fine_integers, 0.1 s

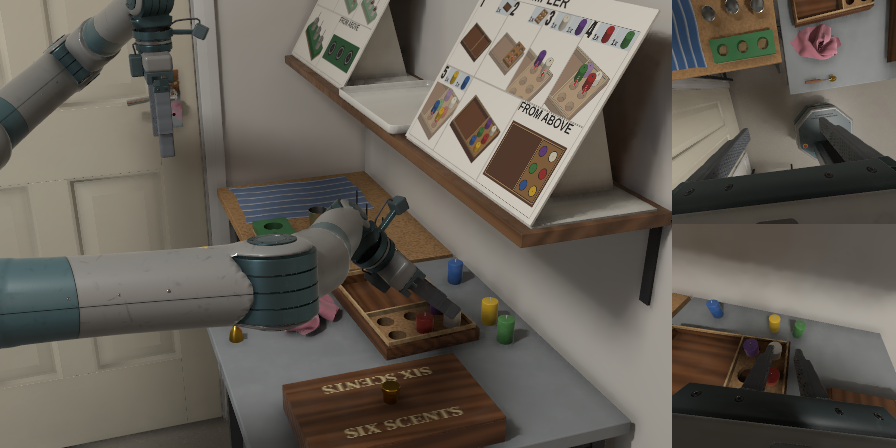R 859 -10 79, 73 5 -68, 7 -100 0, 38. L 439 338 316, 0 0 -100, 0 -100 0, 128. Base. Camera 324 -1124 751, 27 88 -39, 95 -30 -1
85861,-956,7862,-28515,-992,-12432,3843,43904,33813,31564,31399,-1,-16,12800,0,0,0

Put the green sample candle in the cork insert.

91489,-3399,8380,-28247,-995,-13035,3843,43956,33806,31540,31391,-1,-35,12800,4,0,-3
